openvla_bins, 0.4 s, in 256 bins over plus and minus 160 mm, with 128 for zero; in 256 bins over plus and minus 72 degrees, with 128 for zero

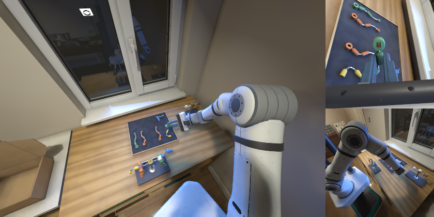R 46 107 725, -85 27 46, -32 -95 -3, 12. Base. Head 52 47. Camera 1547, 0 -68 -73

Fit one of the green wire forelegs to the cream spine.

173 123 150 109 134 201 0 128 128 128 128 128
